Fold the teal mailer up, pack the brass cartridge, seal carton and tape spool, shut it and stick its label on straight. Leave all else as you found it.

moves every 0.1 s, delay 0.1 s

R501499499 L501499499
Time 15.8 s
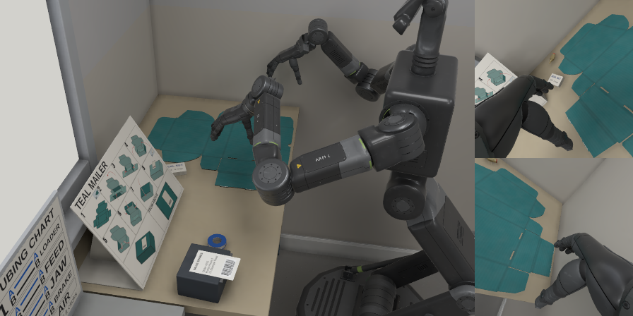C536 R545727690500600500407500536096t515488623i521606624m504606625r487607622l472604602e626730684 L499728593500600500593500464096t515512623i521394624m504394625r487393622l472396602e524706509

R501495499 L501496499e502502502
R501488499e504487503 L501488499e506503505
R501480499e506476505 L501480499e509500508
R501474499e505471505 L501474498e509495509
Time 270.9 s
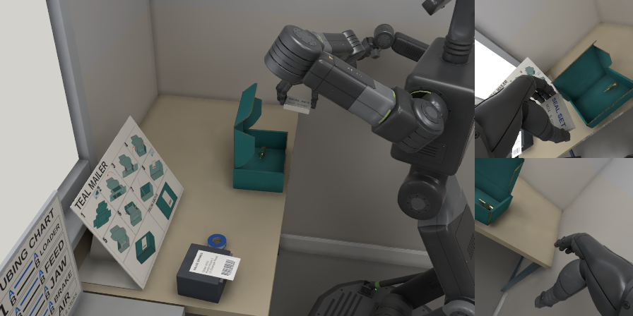C536 R593723681483599504404483523096t515488623i521606624m504607625r488607622l472604603e696702656 L544688580492600503595509470069t515500625i521416626m504415625r488415622l472416609e529619508

hold
hold
hold
L500499499
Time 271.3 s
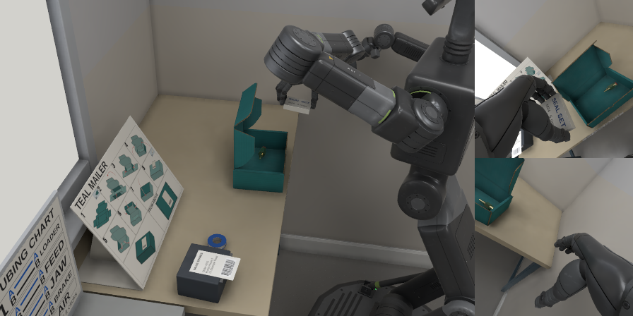C536 R592723681483599504404483523096t515488623i521606624m504607625r488607622l472604603e696702656 L543688580492600503595509470069t515500625i521416626m504415625r488415622l472416609e529619508

hold
hold
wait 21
L493517501500499499500
L488535503
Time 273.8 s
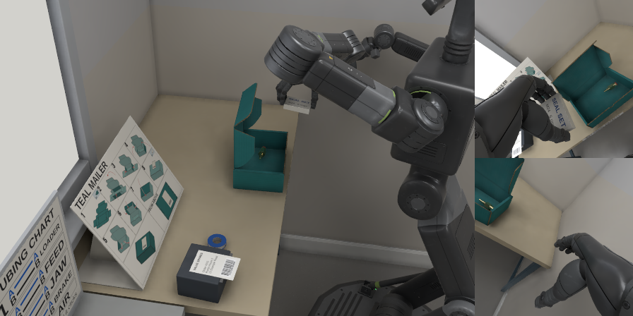C536 R593723681483599504404483523096t515488623i521606624m504607625r488607622l472604603e696702656 L543688580492600503595509470069t515500625i521416626m504415625r488415622l472416609e529619508

R499499499 L489545508499499498500
L493548514499498497500e492527526
L496550517e494528529
L497549517500499498500e496530528
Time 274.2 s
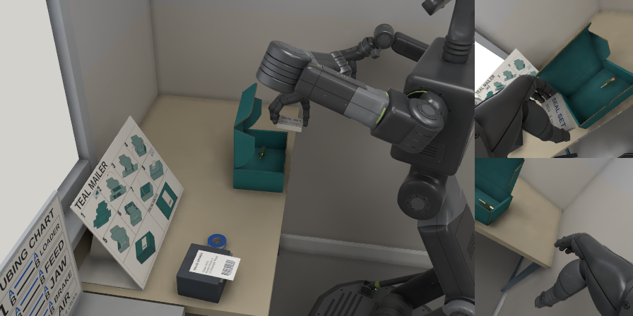C536 R592723681484599504404483523096t515488623i521606624m504607625r488607622l472604603e696702656 L539708585495600501596505472069t515500625i521416626m504415625r488415622l472416609e525630515

L497549516500498498500e497533526
L495548515500498498500e499534524
L489545513500499498500e499531516
L482541511500499498500e499527510
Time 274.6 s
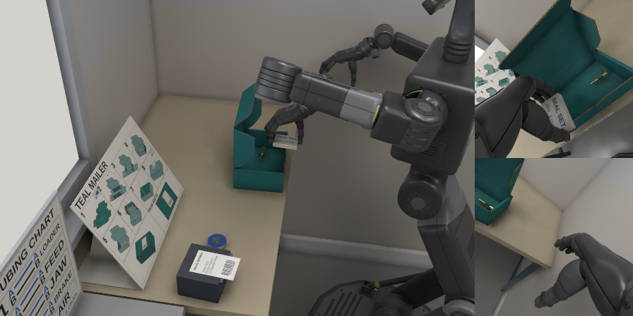C536 R592723681483599504404483523096t515488623i521606624m504607625r488607622l472604603e696702656 L538730592499600500597501474069t515500625i521416626m504415625r488415622l472416609e523644527

L474536507
L468530505501499500500
L467528502
L472527500500499500500
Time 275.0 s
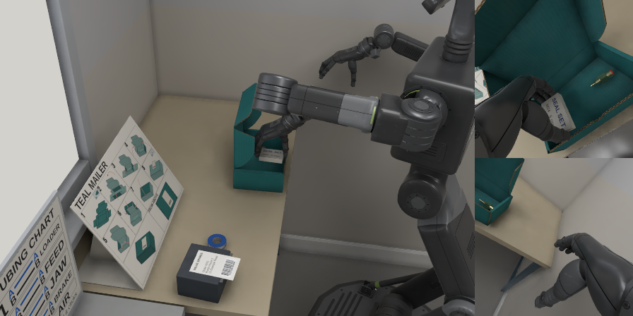C536 R592723681484599504404483523096t515488623i521606624m504607625r488607622l472604603e696702656 L526745596500600500597500476069t515500625i521416626m504415625r488415622l472416609e522655528

L483528499e501518503
L493527498t500479501i500516499m499504500r499502500e502516505
L498525498
L500523498e502523501
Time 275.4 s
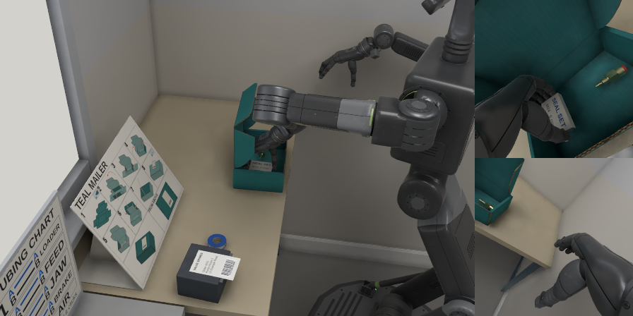C536 R592723681484599504404483523096t515488623i521606624m504607625r488607622l472604603e696702656 L520759596500600499597499476069t515500625i521416626m503415625r488415622l472416609e523665529

L500518498e501524496
L500514498
L500507499
L500502499501500501500
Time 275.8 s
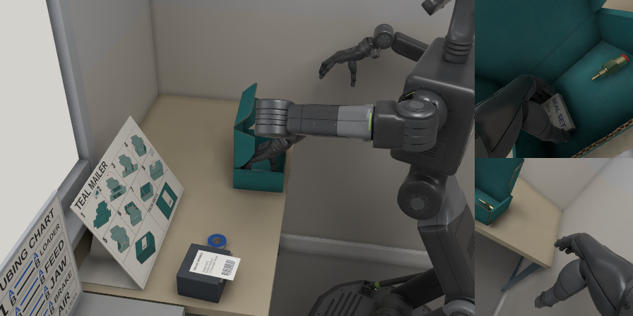C536 R592723681484599504404483523096t515488623i521606624m504607625r488607622l472604603e696702656 L520765596500600499597500476069t514500625i521417626m503415625r487415622l472416609e523671528

hold
L501499499
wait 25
Lt500488501i500509500m501502500
Lt500499500i500501500m500501500r500501500
Lt500501500i500499500m500499500r500499500l500499500
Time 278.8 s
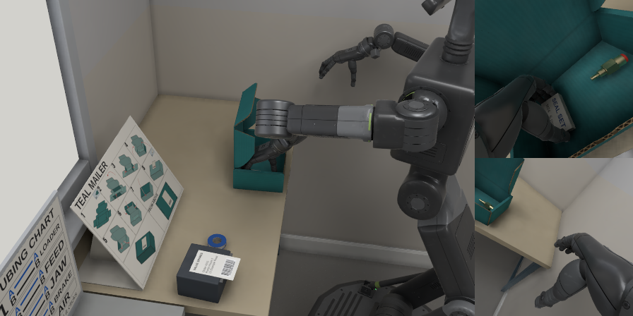C536 R592723681484599504404483523096t515488623i521606624m504607625r488607622l472604603e696702656 L520765596499600500597501476071t515501625i521416626m504415625r487415622l472416609e523672528

Lt500501500i500498500m500498500r500498500l500498500
Lt500501501i500498500m500497500r500497500
Lt500501500i500498500m500497500r500497500
Lt500506499i500490500m500491500r500490500l500491498
Lt500507499i500488500m500488500r500488500l500487496
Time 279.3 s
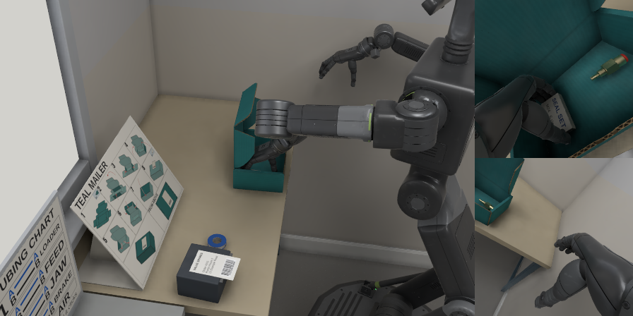C536 R592723681484599504404483523096t515488623i521606624m504607625r488607622l472604603e696702656 L520765596499600500597501476076t514504625i521413626m503412625r487413622l472414609e523672528

Li500491499
Lt501501500l500495498
L500494499t501499501
L501484499t500497501i500499500m501500500
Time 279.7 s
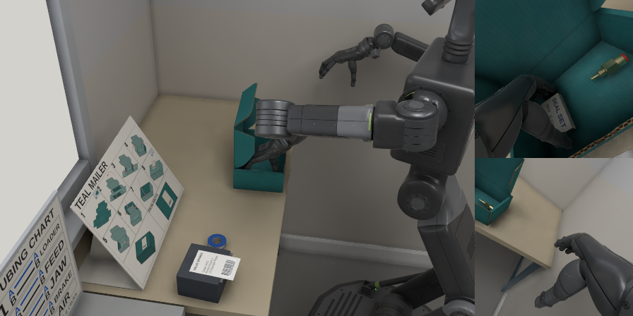C536 R592723681484599504404483523096t515488623i521606624m504607625r488607622l472604603e696702656 L520765596499600500597501476094t515510623i521402626m503401625r487401622l472401605e523672528

L502476500t500496501
L502474500
L503474500t500498500e498481499
L503472499
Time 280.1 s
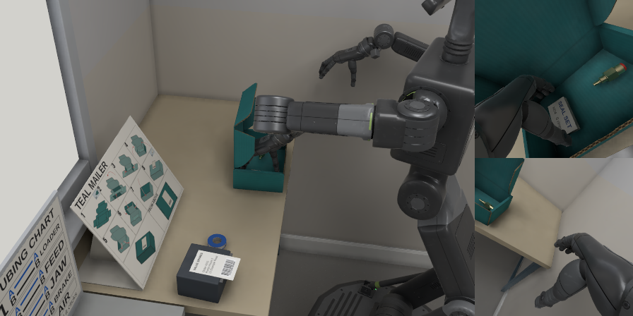C536 R592723681484599504404483523096t515488623i521606624m504607625r488607622l472604603e696702656 L520757596499600500597501476090t515506625i521401625m504401625r487401622l472401605e522667527

L507470499
L514467499
Re500499500 L523468497e501481502
L533473493e502483505
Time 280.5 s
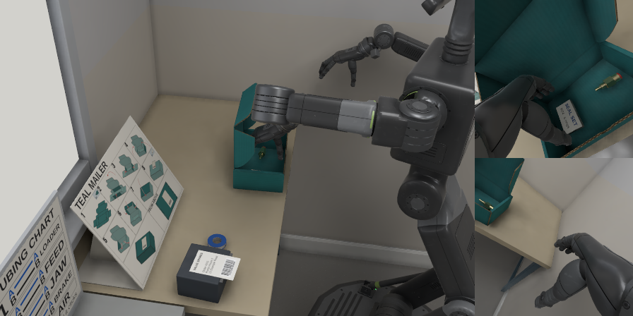C536 R592723681484599504404483523096t515488623i521606624m504607625r488607622l472604603e696702656 L524745596499600500597501476090t515505624i521401626m504401625r487401622l472401605e521659525

L536479486e501487502
L533485475500501499500e499492494
L523490463500502499500e496492482
L509494455500503500500
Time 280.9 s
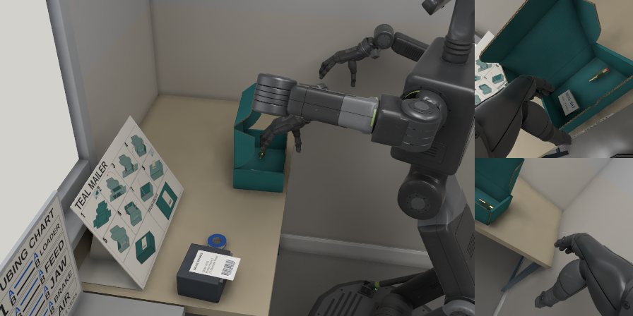C536 R593723681483599504404483523096t515488623i521606624m504607625r488607622l472604603e696702657 L539735589500600500597500475090t515505624i521401626m504401625r487401622l472401605e521652523

L499498451499503500500
L496500450499503499500
L488500451500503499500e497493445
L473500455500503500500e502501432
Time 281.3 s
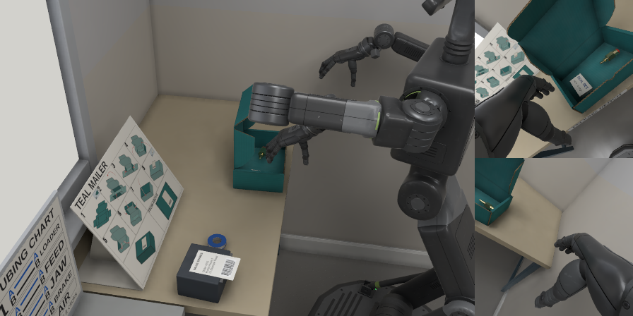C536 R592723680483599504404483523096t515488623i521606624m504607625r488607622l472604603e696702657 L539734571500600500596500471090t515505624i521401626m504401625r487401622l472401605e519651508

L461500456e509515416
L457502456500501500500e518519416
L456501455500501500500e526512425
L456501456e530508434
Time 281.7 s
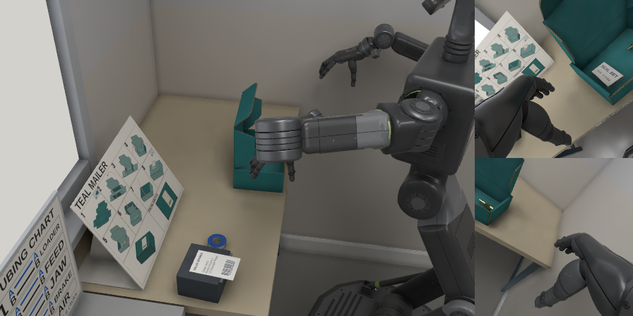C536 R592723681483599504404483523096t515488623i521606624m504607625r488607622l472604603e696702656 L525734552500600500595500468090t515505624i521401626m504401625r487401622l472401605e522655476

L457500458500501500500e532509443
L457500458
L459502460500501501500
L461507464500501501500
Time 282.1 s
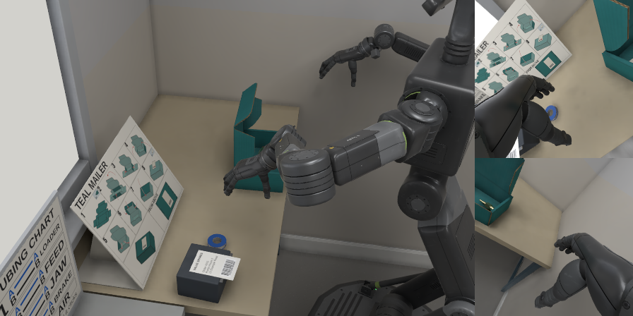C536 R593723680483599504404483523096t515488623i521606624m504607625r488607622l472604603e696702656 L504735531500600500594500467090t515505624i521401626m504401625r487401622l472401605e539659447

L466516473500501500500
L472527482
L479535492
L486537500
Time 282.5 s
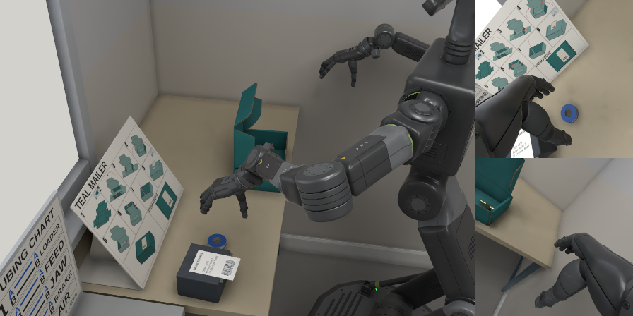C536 R593723680483599504404483523096t515488623i521606624m504607625r488607622l472604603e696702656 L492742521500600500594500466090t515505624i521401626m504401625r487401622l472401605e541660445

L492529503
L497515502
hold
hold
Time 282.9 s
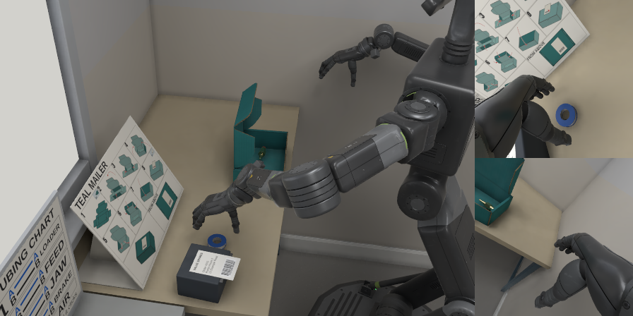C536 R592723680484599504404483523096t515488623i521606624m504607625r488607622l472604603e696702656 L487754521500600500594500466090t515505624i521401626m504401625r487401622l472401605e536664451

hold
hold
L499499501
hold
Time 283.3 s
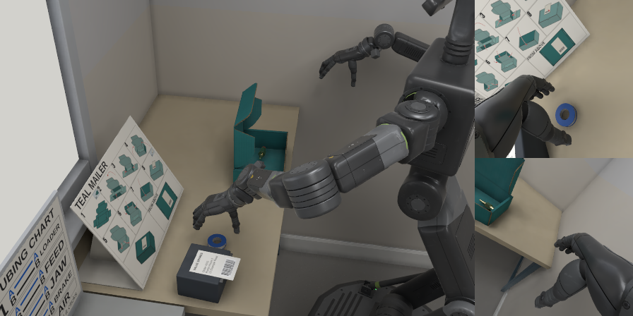C536 R592723680483599504404483523096t515488623i521606624m504607625r488607622l472604603e696702656 L488754521500600500594500466090t515505624i521401626m504401625r487401622l472401605e536664451

hold
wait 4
L500501500l500501500
L499509500t500495500i500505500m500505500r500504500l500504502
L498518500l500505502
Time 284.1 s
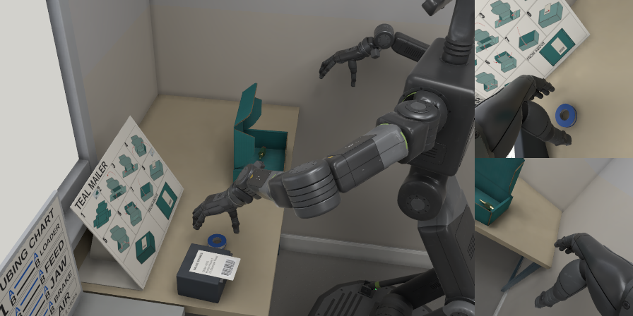C536 R592723680483599504404483523096t515488623i521606624m504607625r488607622l472604603e696702656 L487755521500600500594500466089t515505624i521401626m504401625r487401622l473403606e536664451

L498520500t500496500i500504500m500505500r500504500l500505502
L499518500t500496500i500504500m500505500r500504500
L500516500t500496500i500504500m500505500r500504500l500506501
L500515499t500496500i500504500m500505500r500504500l500506501
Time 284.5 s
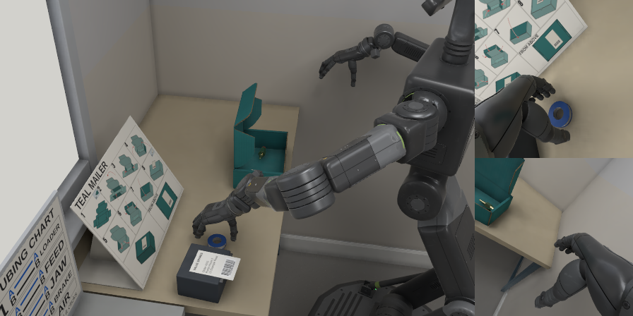C536 R592723680484599504404483523096t515488623i521606624m504607625r488607622l472604603e696702656 L487763521500600500594500466076t515499625i521408626m504408625r487407622l473409609e534667454

L500509500t500496500i500504500m500505500r500504500l499505500
Lt500496500i500504500m500505500r500504500l499505500
L500499500t500496500i500504500m500505500r500504500l500504500
Lt500496500i500504500m500505500r500504500l500505500
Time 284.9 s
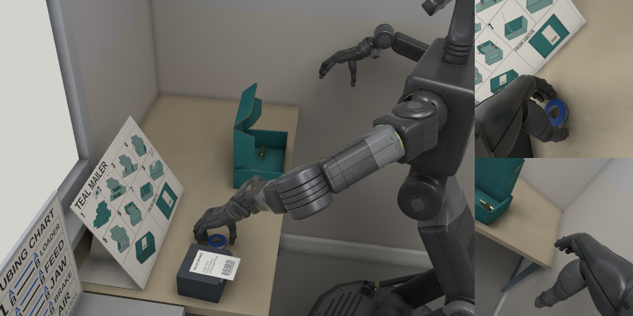C536 R592723680484599504404483523096t515488623i521606624m504607625r488607622l472604603e696702656 L487766521500600500594500466065t515494625i521413626m504414625r488412622l472418609e533669455

Lt500496500i500504500m500505500r500504500l500505500
Lt500496500i500504500m500505500r500505500l500505500
Lt500496500i500505500m500505500r500505500l500505500
Lt500496500i500505500m500505500r500505500l500505500
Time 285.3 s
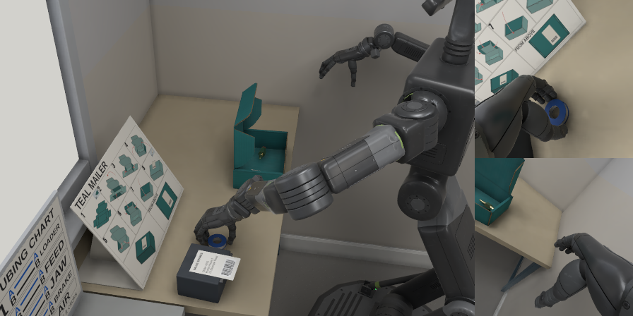C536 R592723680483599504404483523096t515488623i521606624m504607625r488607622l472604603e696702656 L487766521500600500594500466055t515489625i521418626m504421626r488417622l473424609e533669455

Lt500496500i500505500m500505500r500505500l500505500
Lt500501500i500505500m499500500r500505500l500505500
Li500505500r500505500l500505500
Li500506500r500506500l500505500
